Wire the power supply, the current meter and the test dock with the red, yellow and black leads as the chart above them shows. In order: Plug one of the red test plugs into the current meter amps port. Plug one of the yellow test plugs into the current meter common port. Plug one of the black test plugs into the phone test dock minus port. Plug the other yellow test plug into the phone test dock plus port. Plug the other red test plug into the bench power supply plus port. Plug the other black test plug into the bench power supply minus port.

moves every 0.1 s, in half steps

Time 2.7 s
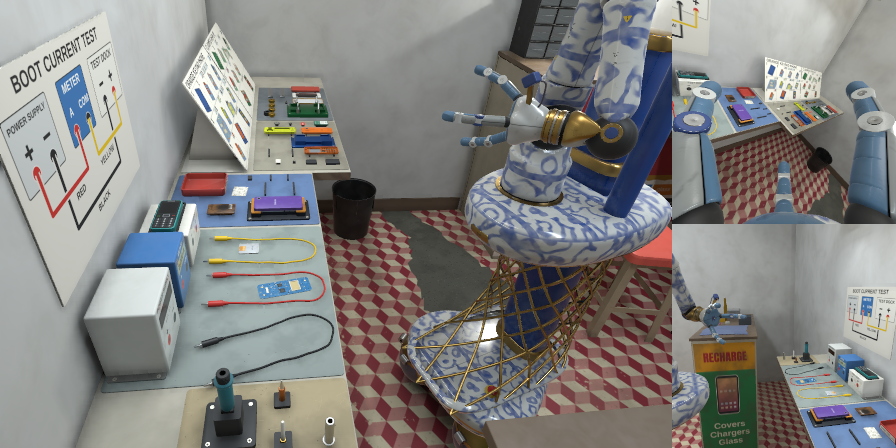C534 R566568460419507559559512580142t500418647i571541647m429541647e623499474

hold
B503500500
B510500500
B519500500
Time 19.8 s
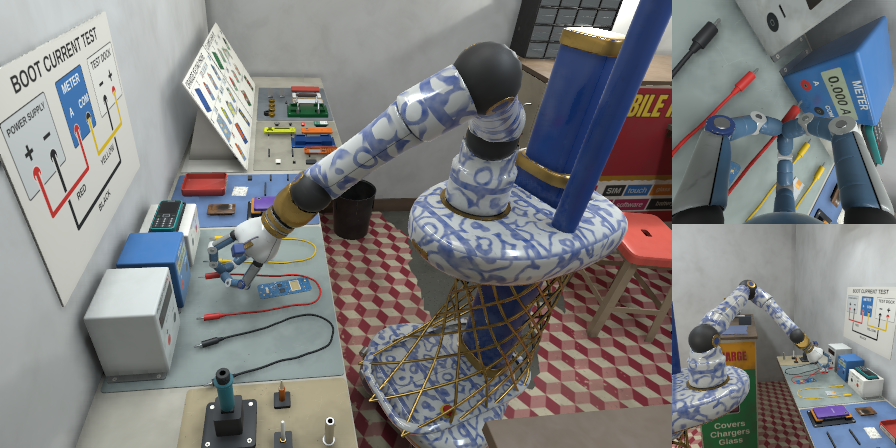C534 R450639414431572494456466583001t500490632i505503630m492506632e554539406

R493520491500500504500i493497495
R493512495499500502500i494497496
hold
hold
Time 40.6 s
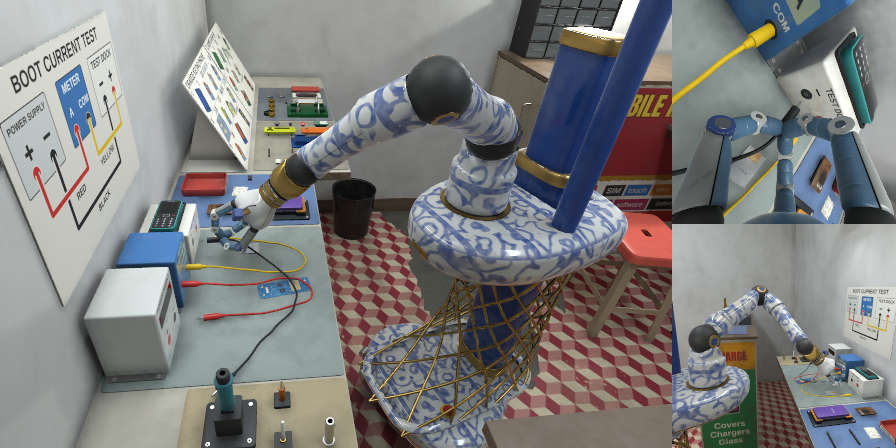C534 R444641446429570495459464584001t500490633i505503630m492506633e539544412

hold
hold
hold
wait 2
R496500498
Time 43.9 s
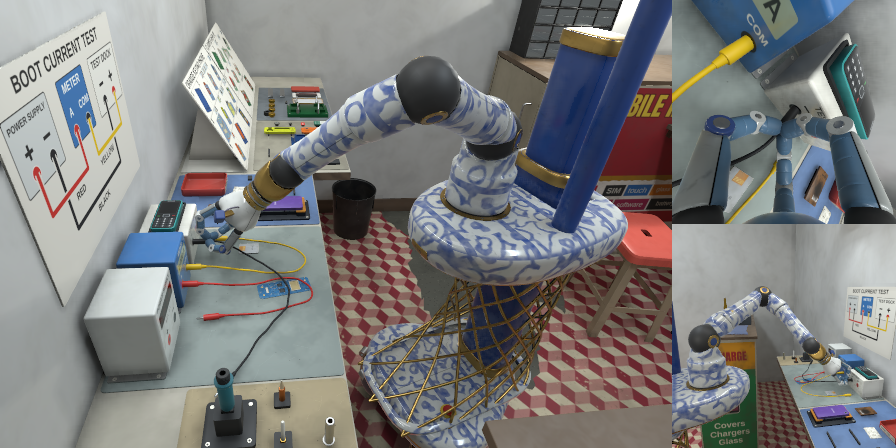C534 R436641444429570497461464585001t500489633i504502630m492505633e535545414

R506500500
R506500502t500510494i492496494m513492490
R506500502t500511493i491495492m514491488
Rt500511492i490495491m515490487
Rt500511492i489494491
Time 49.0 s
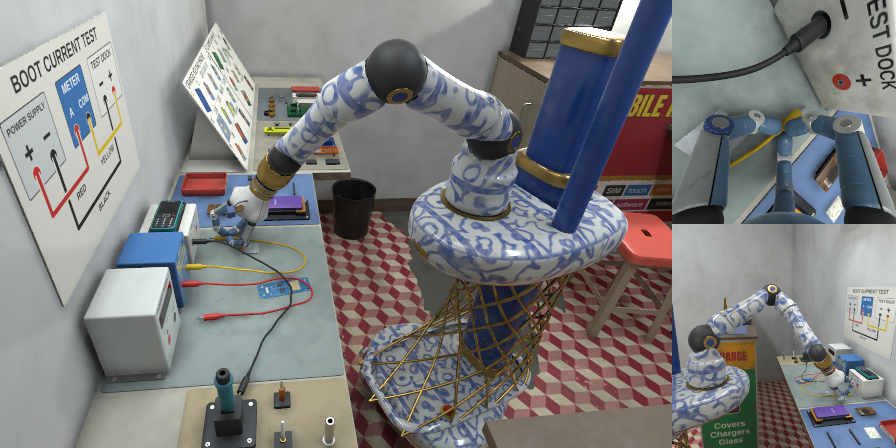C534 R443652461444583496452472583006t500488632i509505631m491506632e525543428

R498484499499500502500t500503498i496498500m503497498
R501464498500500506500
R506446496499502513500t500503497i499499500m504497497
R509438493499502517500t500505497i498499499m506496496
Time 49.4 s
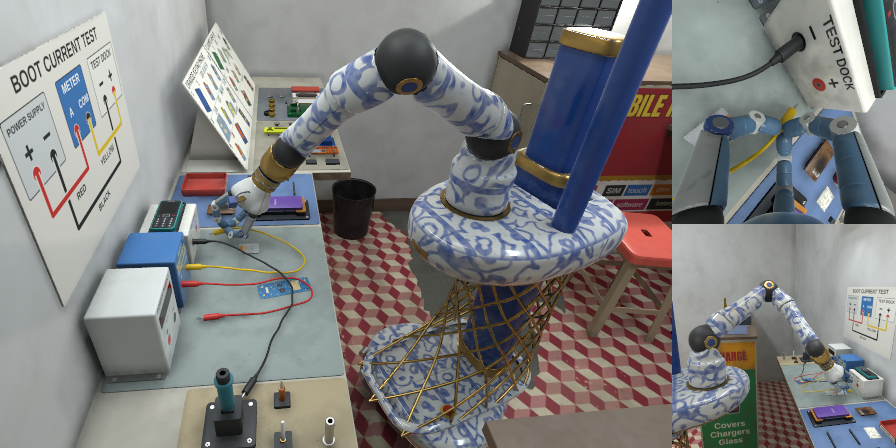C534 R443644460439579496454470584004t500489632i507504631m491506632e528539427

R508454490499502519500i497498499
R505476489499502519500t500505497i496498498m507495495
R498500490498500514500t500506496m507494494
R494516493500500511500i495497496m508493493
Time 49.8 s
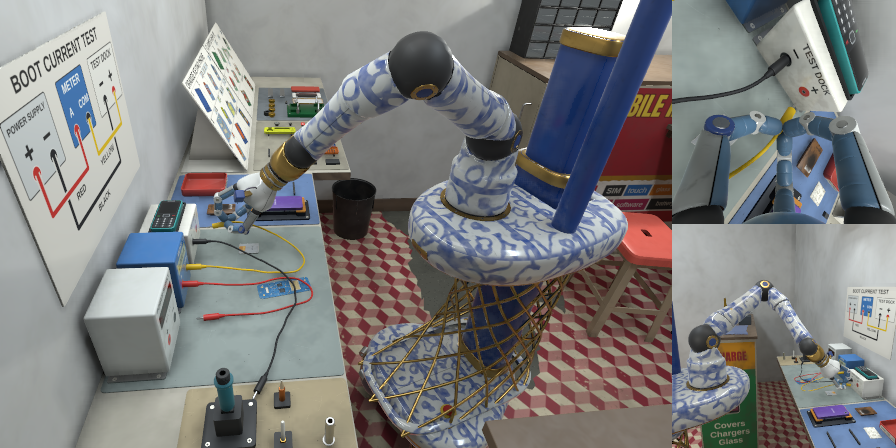C534 R443639458431572495458465584003t500489632i506504632m491506633e533538422

R493516497t500507495i494497496m509493492
R493510497
Rt500506496i494497496m508495494
Rt500507496i493496495m509494493
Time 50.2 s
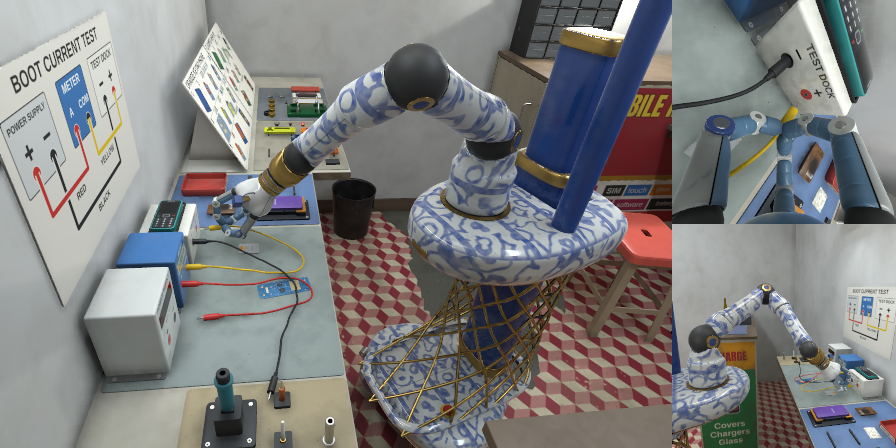C534 R442641458429571496459464584001t500489632i505503630m492506632e532542420

hold
R500500500
Rm510494493
hold
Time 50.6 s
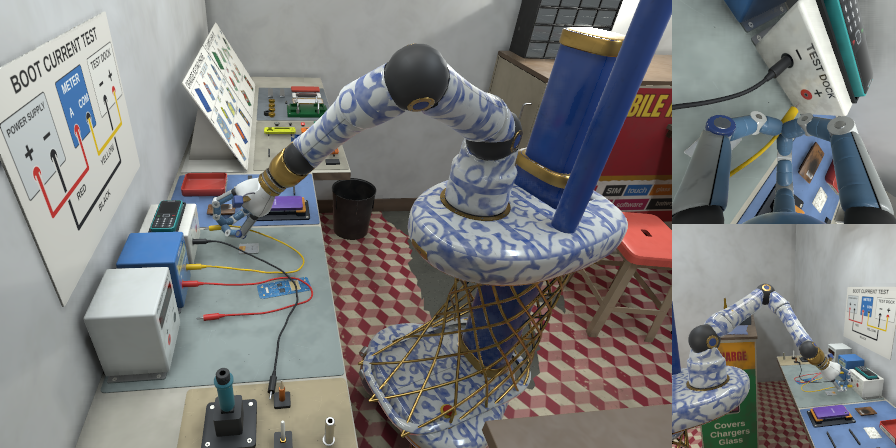C534 R442641458429571496459464584001t500490632i505503630m492506633e532542420

hold
R498500499498500504500
R496502498498498510500
R494502498498496514500
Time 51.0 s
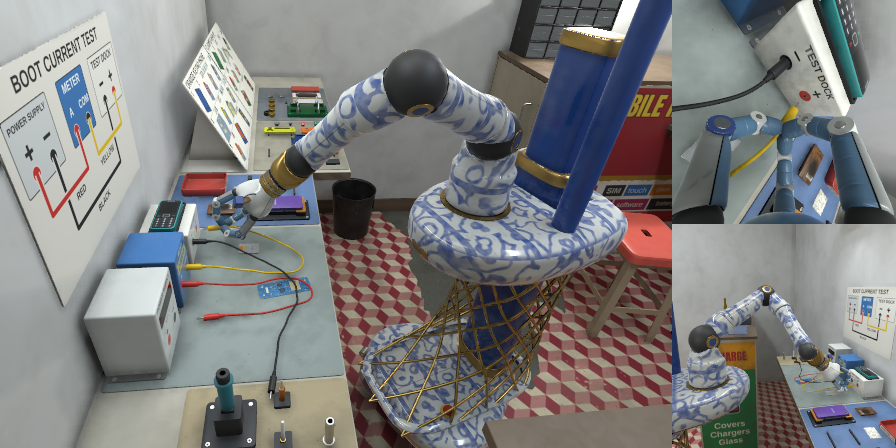C534 R441642458426567494460463584001t500490632i505503630m492506633e532544419

R490502498498496514500
R486502498499498513500
R485500500501498509500
R486500498
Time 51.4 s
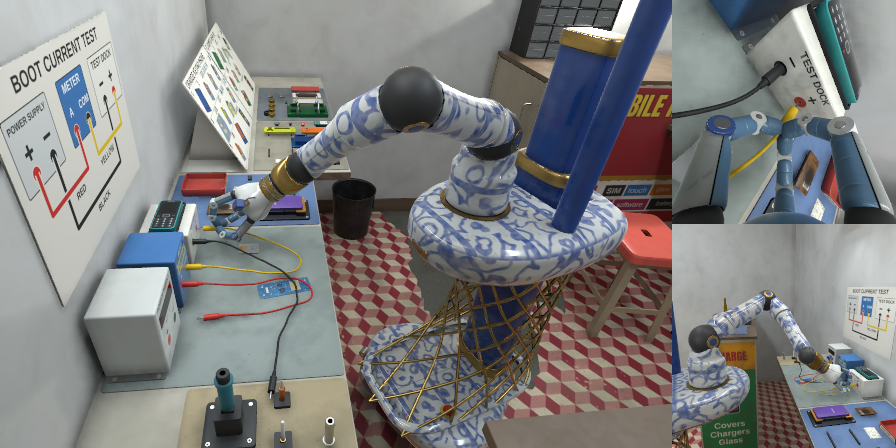C534 R438642457422562493461461583001t500490632i505503630m492506633e530549416

R487498499499500502500
R492500499
R494500500499500502500t500508495i492496495m511493492
Rt500509494i491495493m512492490
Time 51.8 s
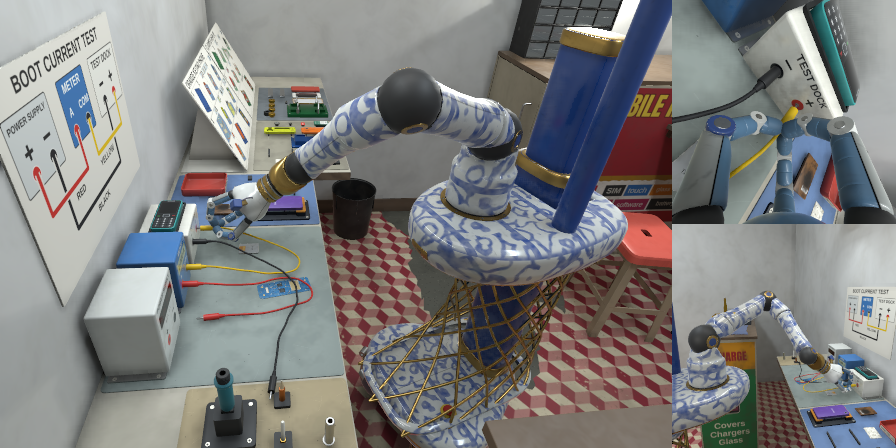C534 R437642457421561492461461583001t500490633i504503630m491506633e530550416

Rt500510493i490494492m513492489
Rm514491489
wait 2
R493500497
R490500498
R486500496
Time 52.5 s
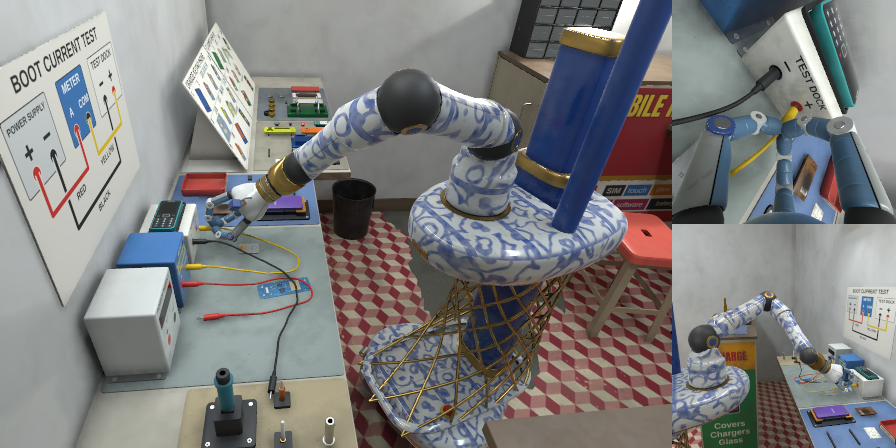C534 R437642457421561492461461583001t500490633i504502630m491505633e530551416

R484498497
R480498496
R480500496
R480502496
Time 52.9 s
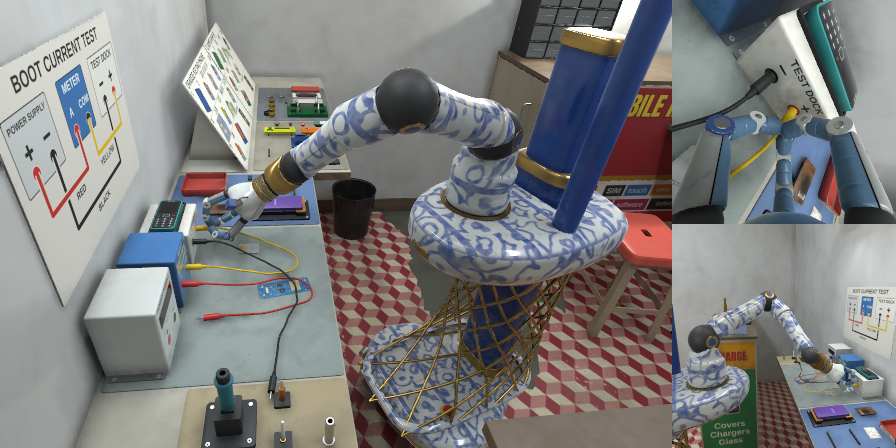C534 R435642457421561492461461583001t500489632i504502630m491505633e529551417

hold
hold
R490500498
R496500498
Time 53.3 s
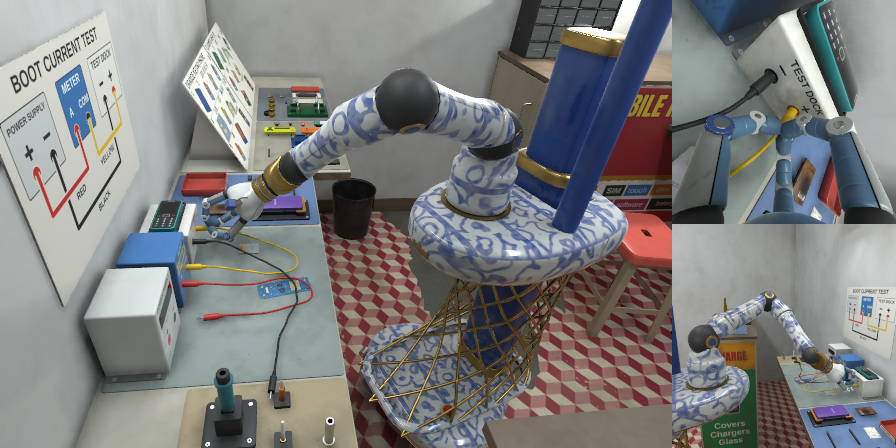C534 R435642457421561492461461583001t500489632i504502630m491505633e529551417

R503500499
R506500500
R510500502
Rt500508495i493496495m511494492
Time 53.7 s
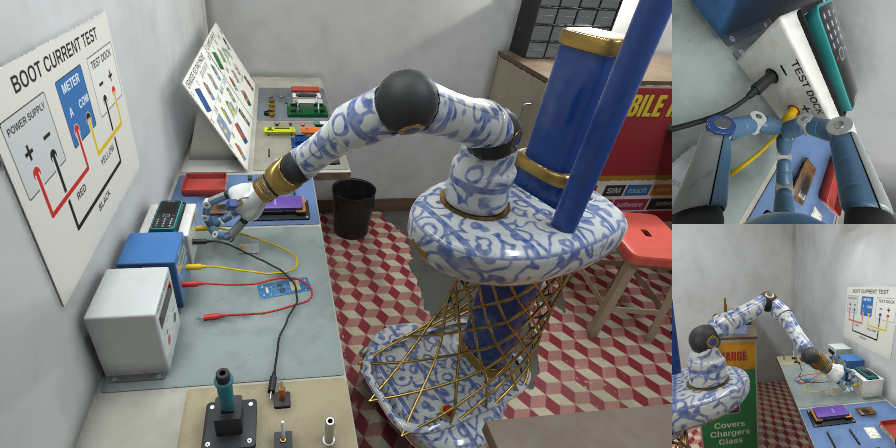C534 R435641457421561492462461583001t500490633i504502631m492505634e529551417

Rt500509494i491495493m512492490
Rt500510493i490494492m513491489
Rt500511492i488493490m515491487
Ri489494491
Rt500506494i494497494m509494491
R504500502t500496497i505503499m498500496
Rt500490499i513507501m491504498
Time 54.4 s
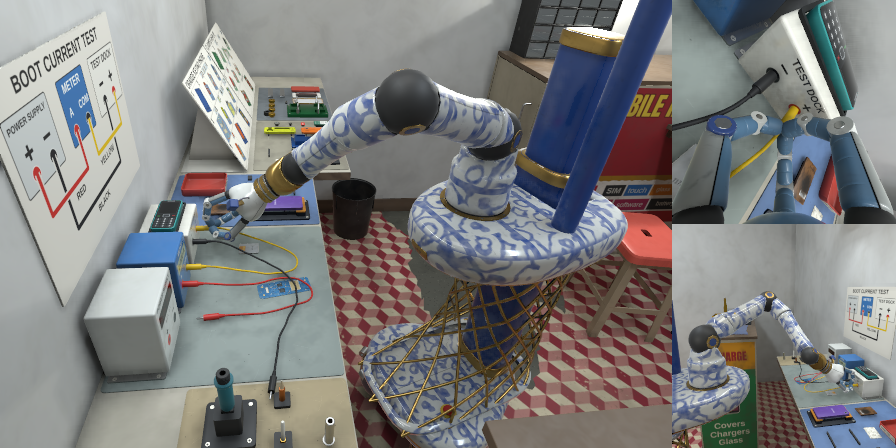C534 R435642457421561492462461583001t500489632i505503630m492506633e529551416

Rt500488502i513508502m489505500
Rt500492501
Rt500497500m496502501
hold
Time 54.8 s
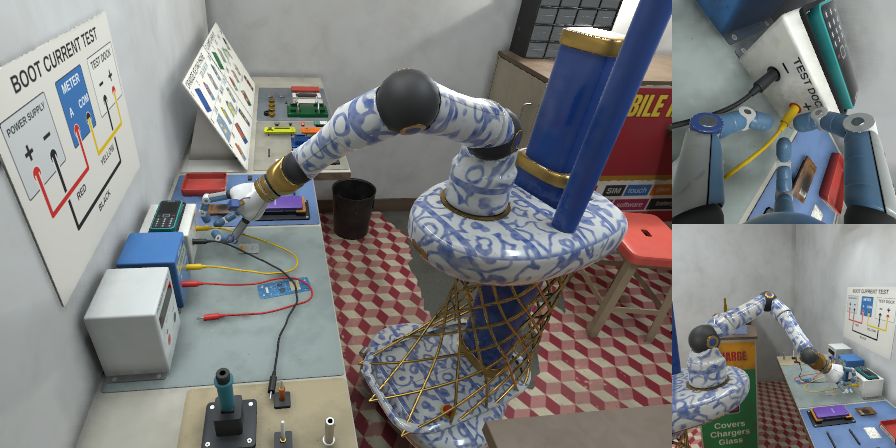C534 R436642457421561492461461583026t500478632i518510632m482510633e529551416

R500500500t500501500
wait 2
R502496501
R504492500
R512482498
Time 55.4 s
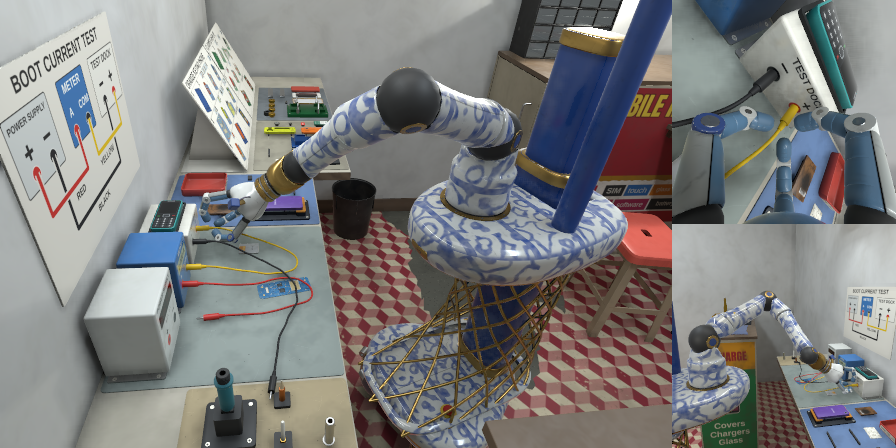C534 R436641457421561492461461583025t500479633i518510632m482510633e530550416

R520474493
R527466477501498498500
R530468454500496496500
R531476431500494494500
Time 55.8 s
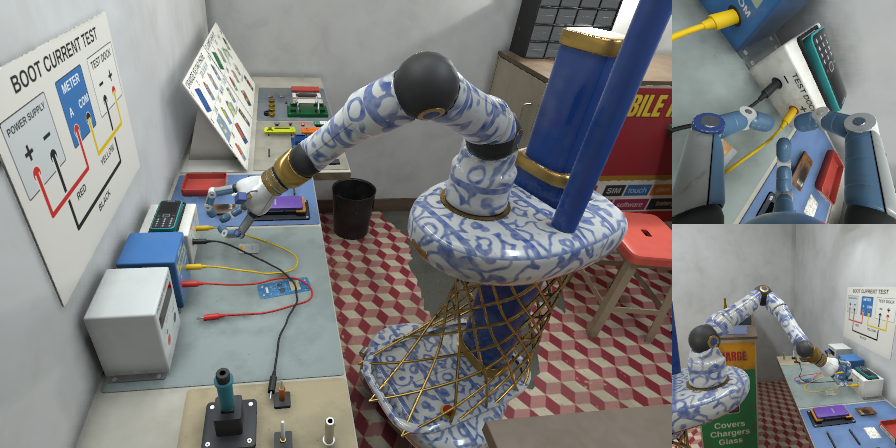C534 R441635452422562491460461583025t500479633i518511632m482510633e536543415

R532484414500492494500
R533492401501492492500
R533496395503492488500
R532498394504492486500
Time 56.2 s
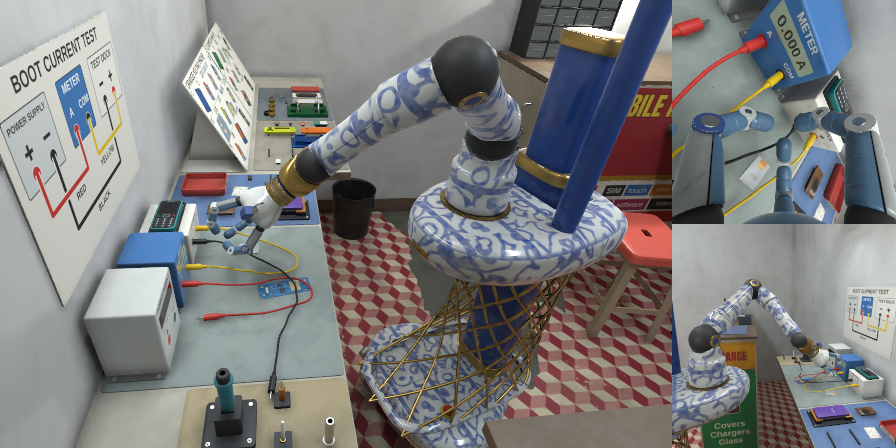C534 R448633432426566488453463580025t500479633i518511632m482510633e548536411

R533500397503492484500
R531510400504492480500
R527520409505492478500
R520532426504492480500
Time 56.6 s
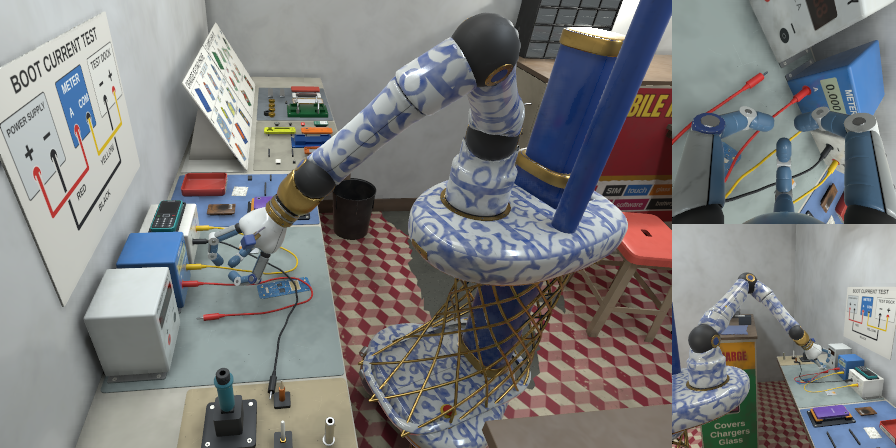C534 R454636411436576487445467576025t500479633i518511632m482510633e552529414

R516538442503492482500
R510536461502494486500
R506526476500496489500
R504514491500498494500
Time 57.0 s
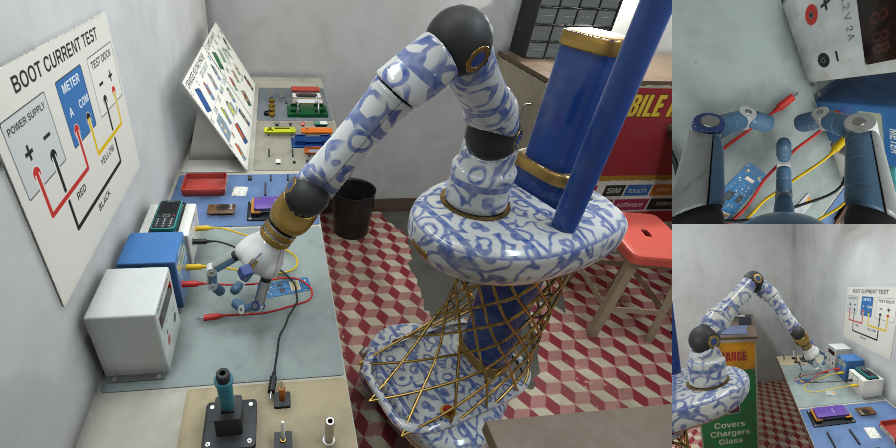C534 R457643402445582486439471574025t500479633i518511632m482510633e544529421

hold
hold
hold
hold
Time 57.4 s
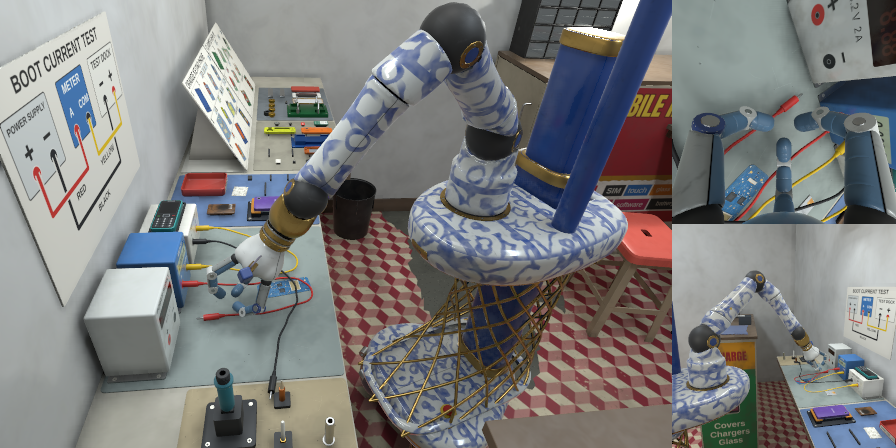C534 R457644402446583486438472573025t500479633i518511632m482510633e543528422

hold
R494506498500502500500
R486512496500504500500
R479520493500506500500
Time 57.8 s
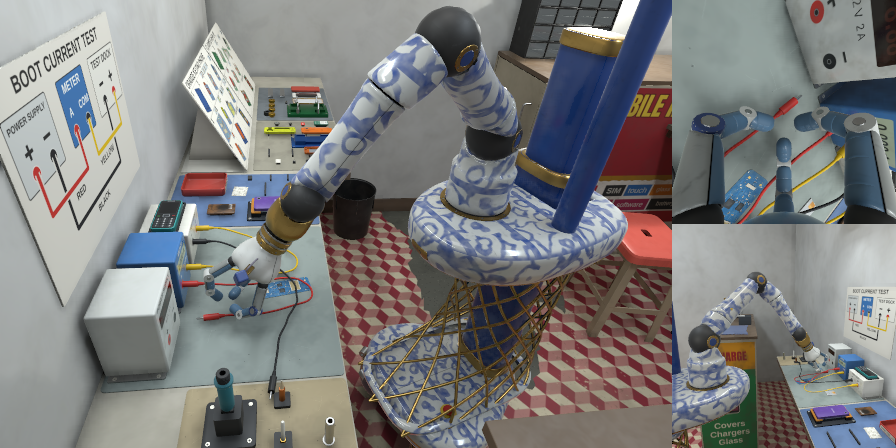C534 R455646401445583487440472575025t500479633i518511632m482510633e541530422

R477524493500506500500t500503500i498499500m502499500
R479526493t500505500i496498500m504498500
R484524496500502500500i496498500m504498500
R490518498t500504500i496497500m504498500
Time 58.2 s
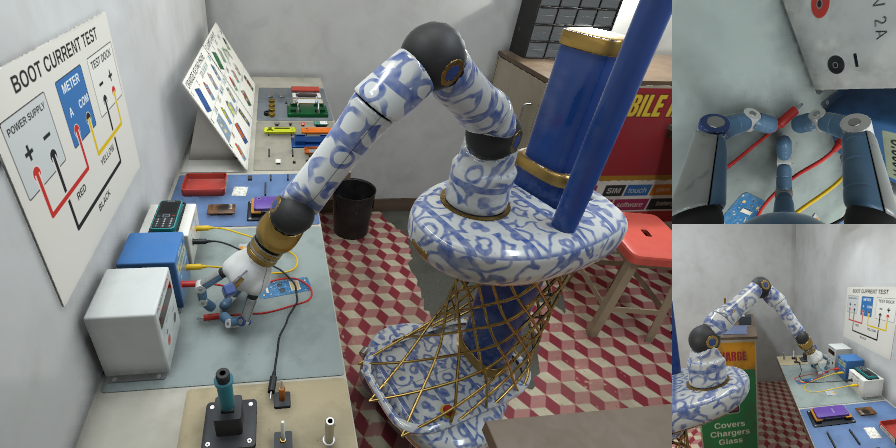C534 R452651400445583489441472576017t500484632i515509632m485509633e537535421

R496512498t500504500i496497500m504497500
R498508499t500504500i496497500m504497500
R500508500t500504500i496498500m504497500
R501508498t500504500i496498500m504498500
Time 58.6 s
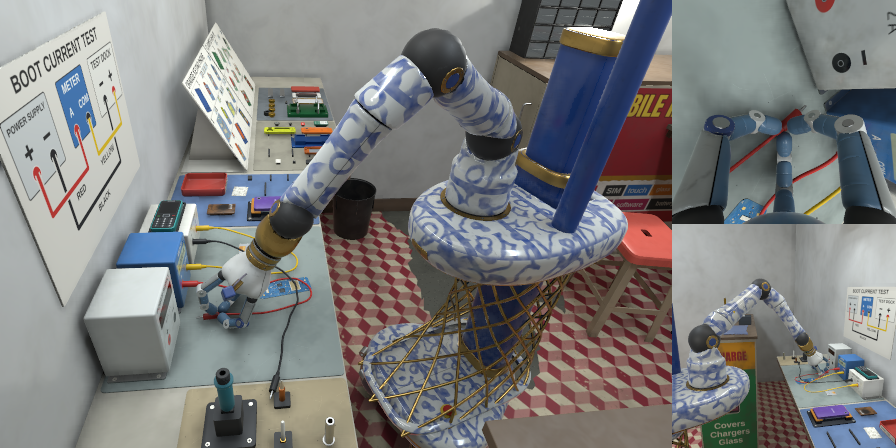C534 R451652400445583489442472576008t500489633i511507633m490506633e537537419

R499510497t500499500i500499500m504497500
Rt500502499i497497498m503498498
Rt500504497i494496496m505496496
R499506497
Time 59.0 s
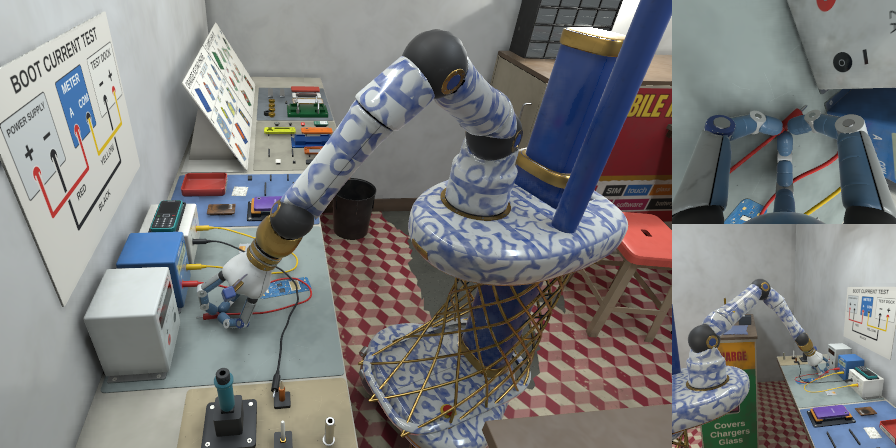C534 R451652400445583489442471576007t500489632i511506632m491507633e537537419

R499500497
R500484494499502502500
R500464489498504504500i497498499
R507442479497506507500i498498499m505496496
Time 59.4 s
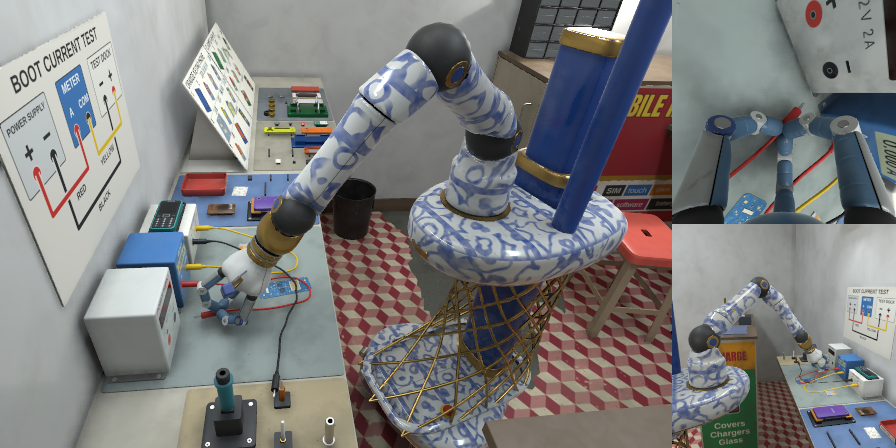C534 R451647399443582489444471577002t500490632i506504629m491506632e538535420

R509432467497508512500t500504498i498499499m506496496
R515442448497510516500t500505497i497498498m506495495
R517458433497512518500m507494495
R515486428497512516500t500506497i496498498m508494494
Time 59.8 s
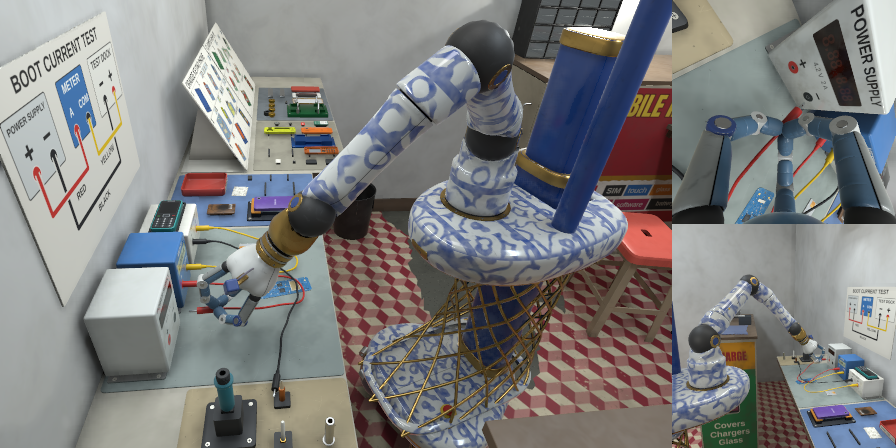C534 R454636387434574492453467582001t500490632i506503629m492507633e551532412

R511512433498510514500t500507496i495497497m508493493
R503526451499506513500m509493492
R495526470501504509500t500508495i494496496m510492492
R491518485i493496495m511492491
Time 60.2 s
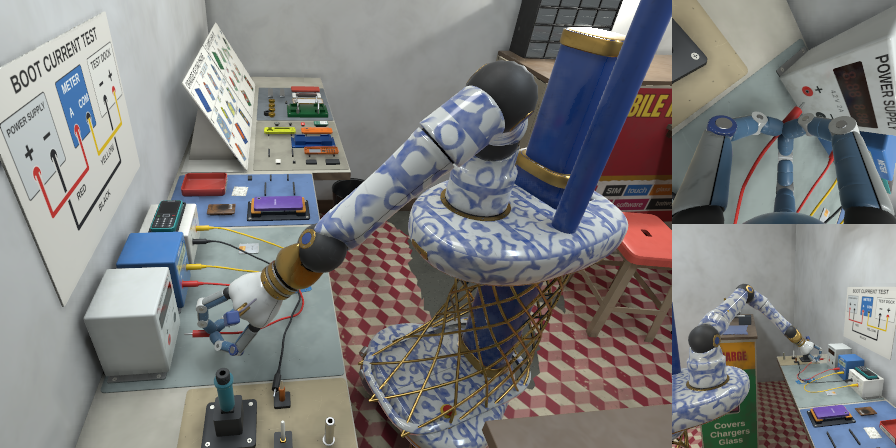C534 R454641378428569495459464584001t500491632i505503630m492507633e558542401

R491510496t500507495i494497496m509492492
Rm510492492
R499500502499500502500
hold
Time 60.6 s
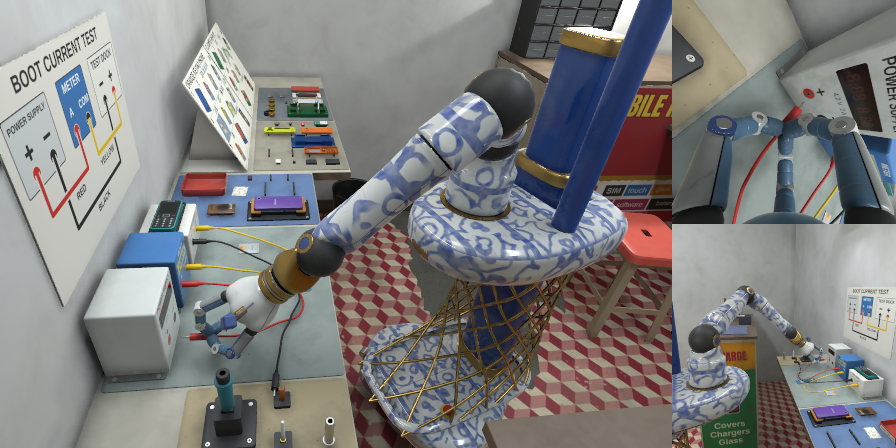C534 R453641378427569495459464584001t500491632i505503630m492507633e558544400

hold
R500500500
hold
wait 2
R497500501501500498500
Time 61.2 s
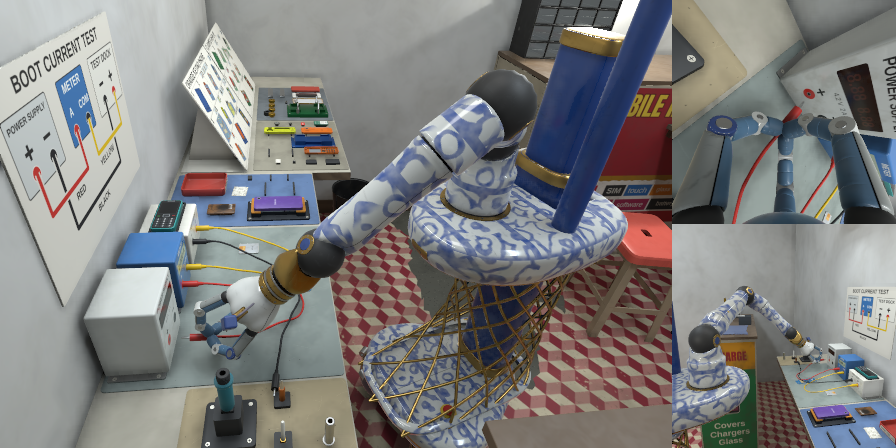C534 R453642378427569495459464584001t500491632i505503630m492507633e558545400

R494500500502500496500
R489500500500500494500
R486498498500500494500
R483498499500502494500t500508495i494496495m510492491
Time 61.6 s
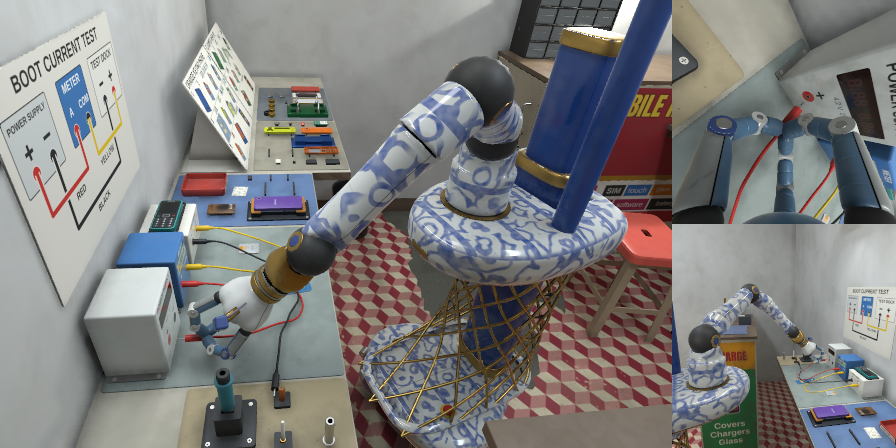C534 R451642378430572496458464584001t500491632i505503630m492507633e551542405

R483498499500502494500i494496496m510492492
R483498499
R485498500
R487498499
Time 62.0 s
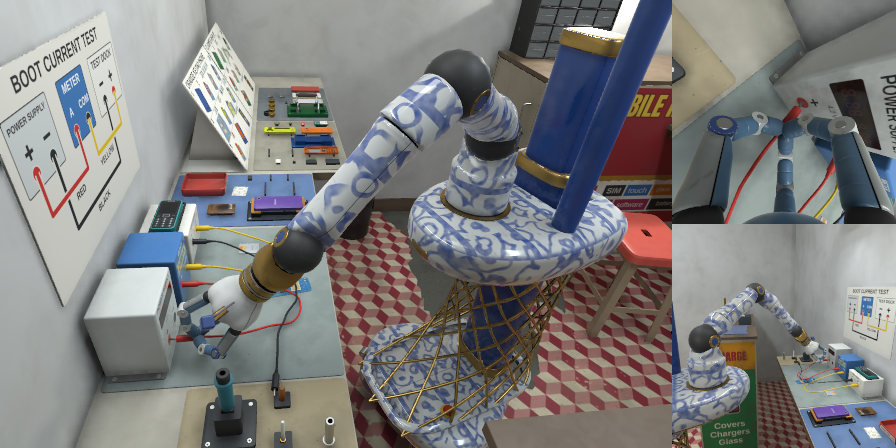C534 R448642378432573497458465584001t500491633i505503630m492507633e545541409

R487498499
R490500498t500509494i493496494m512491490
R491500501t500510493i491495493m513491489
Rt500511492i490494492m514490487
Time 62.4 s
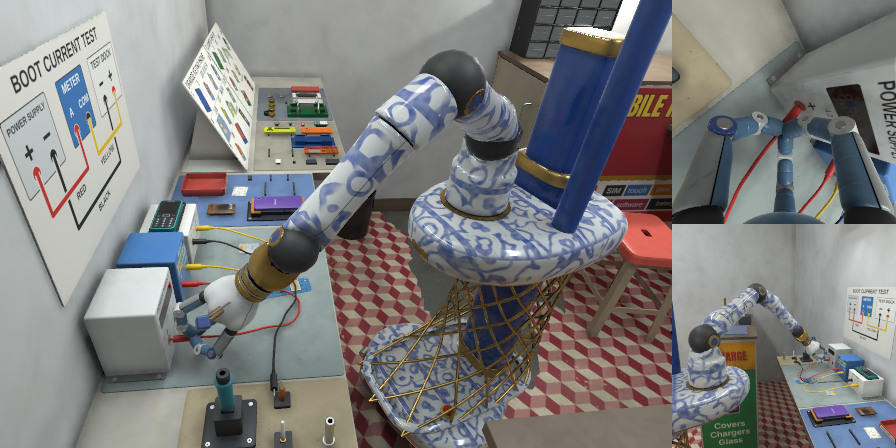C534 R446642378432574496458465584001t500491633i505503630m492507633e543542410

R496498500
hold
R496500500
hold
R493500501
R491500501
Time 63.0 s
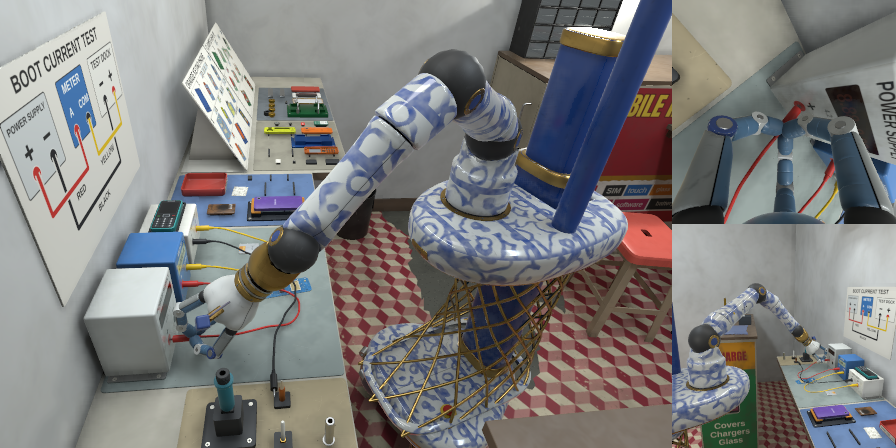C534 R446642378432574496458466584001t500491633i505503630m492506633e543542411

R484500502
R480500502
R477500503
R475500503
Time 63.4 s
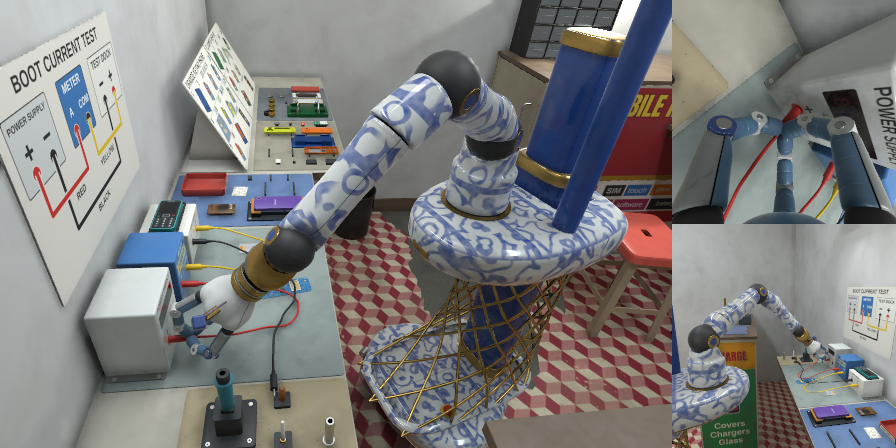C534 R445642377433574496458466584001t500490633i505503630m492506633e541542411

R479500504
R479500504
R481500503
R484500502
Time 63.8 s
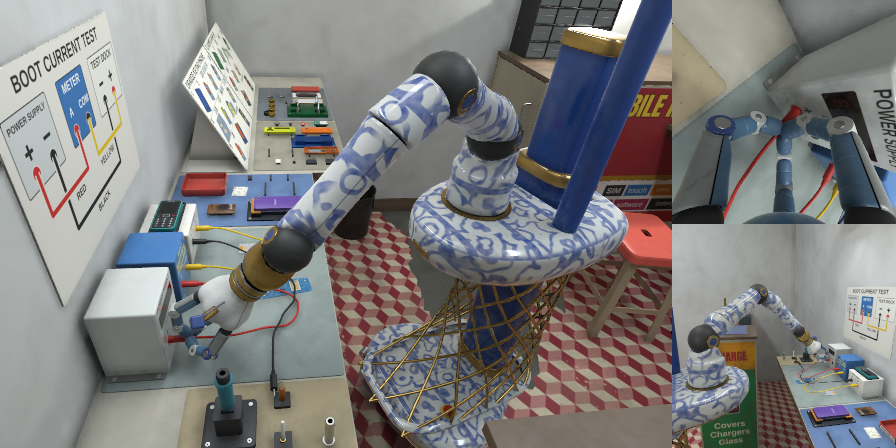C534 R444642377433574496457466584001t500490632i504502630m491505633e540542412

R490500502
R497500503
R501500503
R503500503
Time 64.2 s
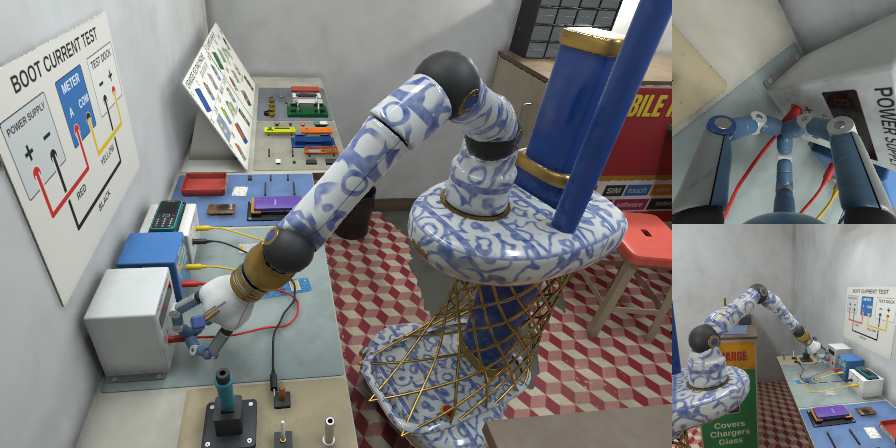C534 R445642378432573496458466584001t500490633i505502630m492506633e541542411

R503500503
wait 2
Rt500509493i493496493m512491489
Rt500501497i501500498m504496494
Rt500492500i510506501m494502498
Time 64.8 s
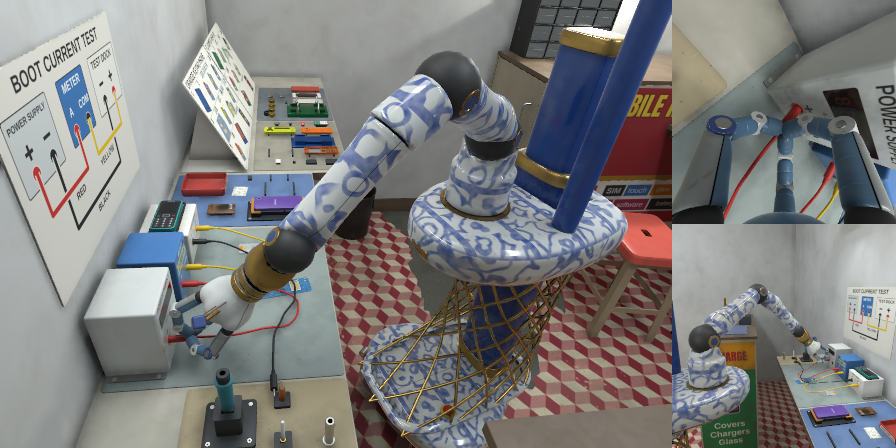C534 R445643378432573496458465584002t500490632i506503630m492506633e542542411

R502498501t500488502i513508503m490504500
Rt500488502i511507503m489505501
Rt500495500m493503501
Rm497501500
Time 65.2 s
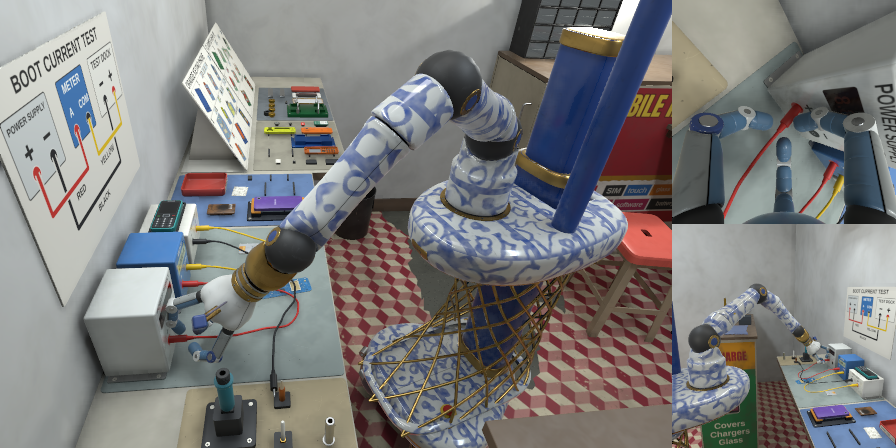C534 R445642378432573496458465584026t500478633i518510632m481510633e542542411

Rt500501499
hold
R497500501
R500498500
R502494501
R508488501500498500500
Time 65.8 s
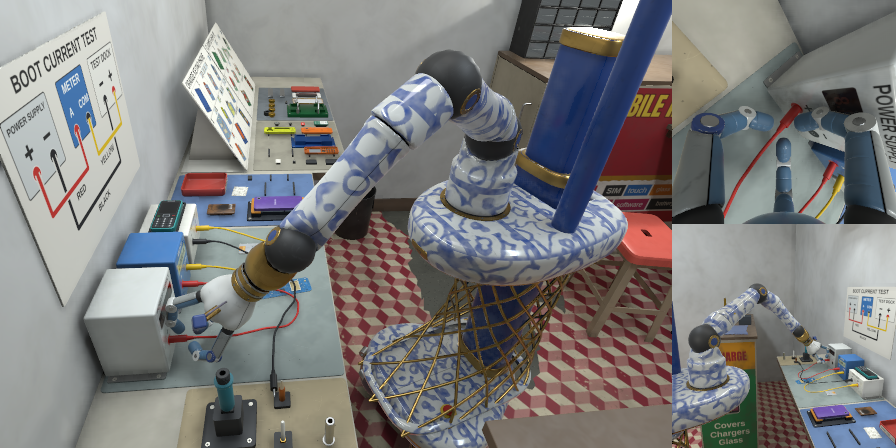C534 R445642378432573496458466584026t500479633i518510632m481510633e542542411

R516482503
R524474504500492500500
R527466503501484498500
R527468503501476498500
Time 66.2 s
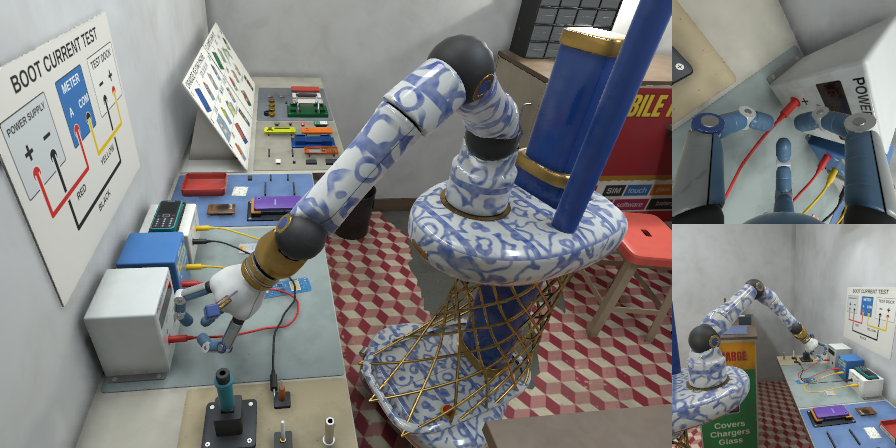C534 R449637378433574492453466581026t500479633i518511632m481510633e546536413

R528474501502470496500
R533484499502464496500
R535492499500462496500
R540498497500462496500e523482503
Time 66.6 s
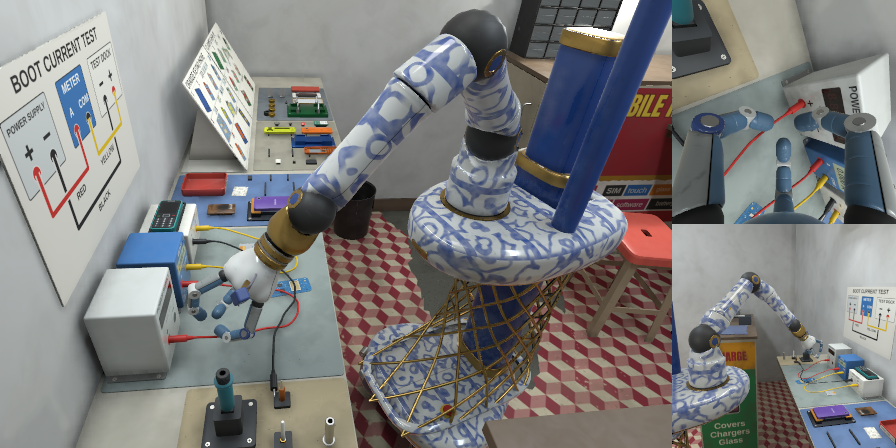C534 R456633377439575477434467567026t500479633i518511632m481510633e550529416

R540498497502462496500e518484503
R539500499501462498500e510486506
R539502499502462496500e504486512
R539500499503462497500e497486516
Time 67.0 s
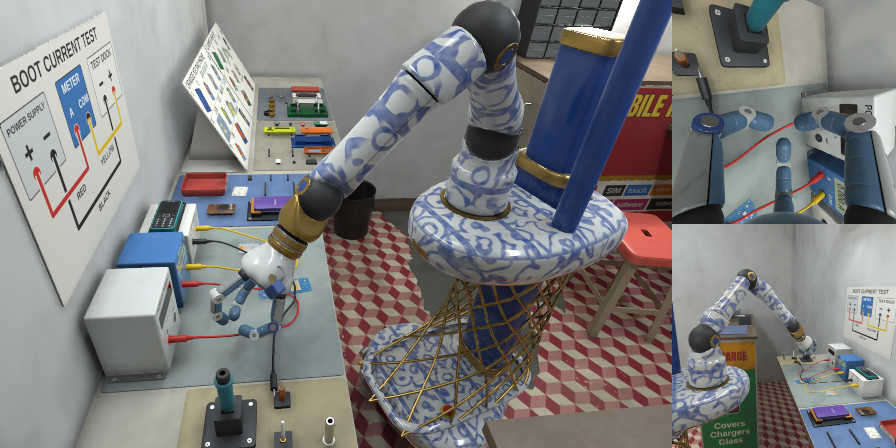C534 R465633376449577462417468546026t500479633i518511632m481510633e553526417

R539498499503462497500
R538502498502462496500
R534506497502460496500
R529512497503460499500
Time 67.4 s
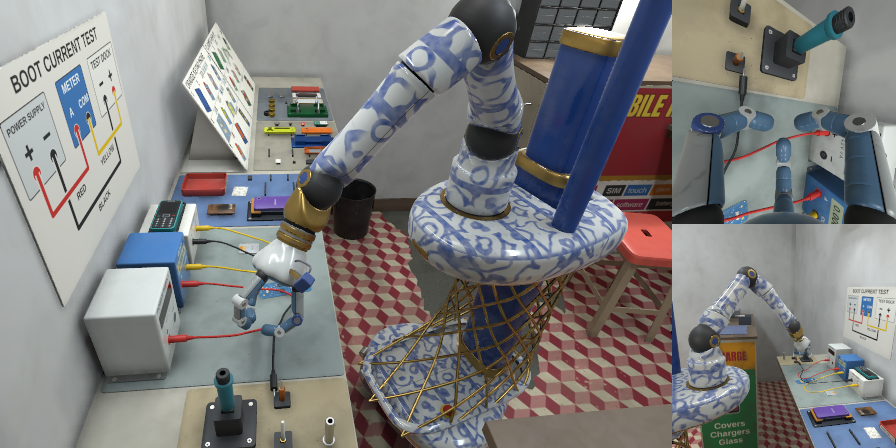C534 R473633375463579451407469521026t500479633i518511632m481510633e551524420

R528518496503462499500
R525526497503462497500
R520530500503462497500
R515532500503464499500
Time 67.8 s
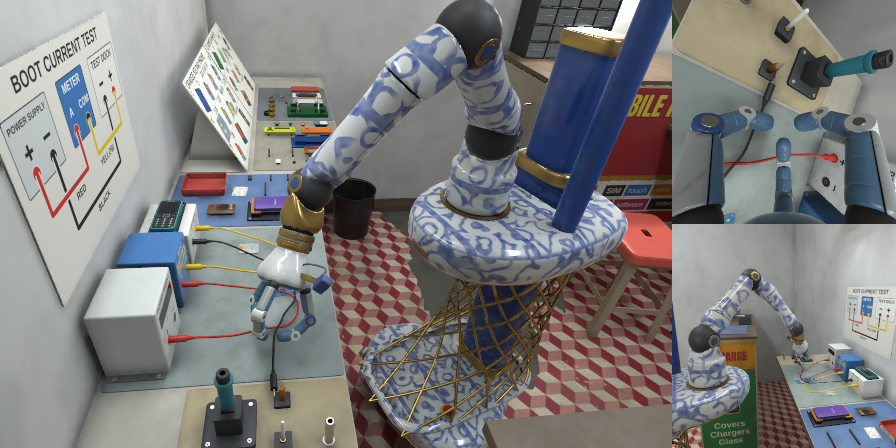C534 R479638374479581445405470493026t500479633i518511632m481510633e547527420

R514528497503466499500
R513524499503474499500
R509516499502482501500
R504508500500490500500
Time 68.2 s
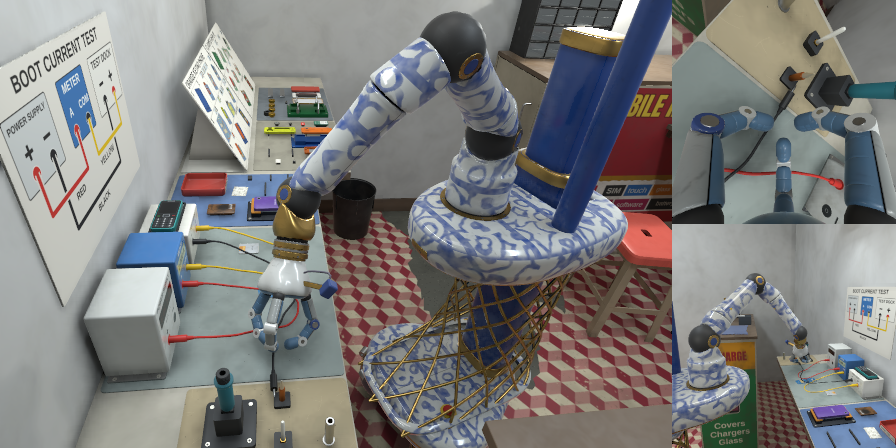C534 R482644374490582443408471474026t500479633i518511632m481510633e543531419

hold
hold
R500500500
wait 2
R498504495
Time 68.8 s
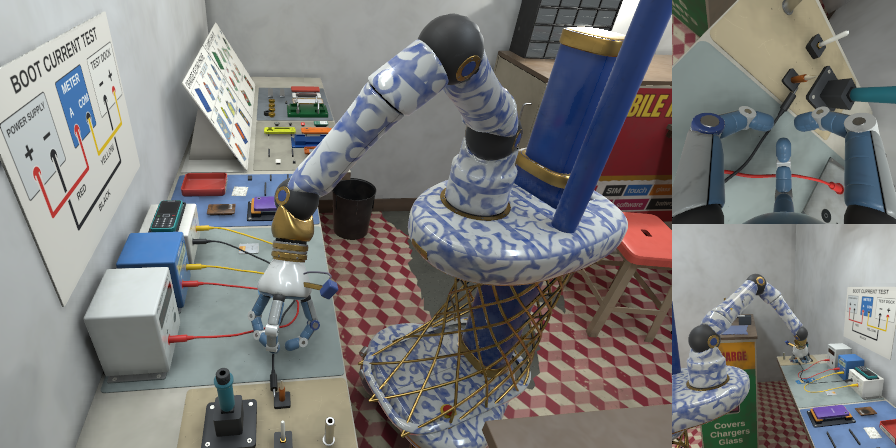C534 R482644374491581443408471473026t500479633i518511632m481510633e542532419

R497512488500498500500
R496520479
R496526474500498500500t500503500i498499500m503499500
R496528474t500505500i496498500m504498500
